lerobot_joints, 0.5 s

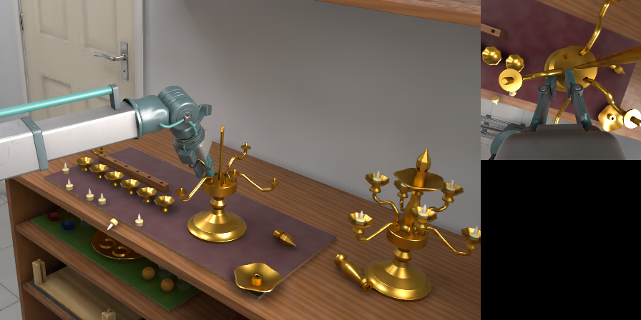R joints 16 96 161 161 16 -67 -41, 917 -189 168, 53 11 -84, 35 -93 10, 15. Torso joints 615. Base. Camera 54 -962 721, 72 56 -41, 63 -77 7
{"j1.pos": 15.9, "j2.pos": 95.5, "j3.pos": 160.5, "j4.pos": 160.5, "j5.pos": 15.5, "j6.pos": -66.8, "j7.pos": -40.6, "grip.pos": 15, "t1.pos": 615.4, "forward.pos": 0.0, "left.pos": 0.0, "turn_left.pos": 0.0}

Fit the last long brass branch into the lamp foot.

{"j1.pos": 16.4, "j2.pos": 96.9, "j3.pos": 156.4, "j4.pos": 156.4, "j5.pos": 15.6, "j6.pos": -68.3, "j7.pos": -40.6, "grip.pos": 15, "t1.pos": 615.4, "forward.pos": 0.0, "left.pos": -0.2, "turn_left.pos": 0.0}
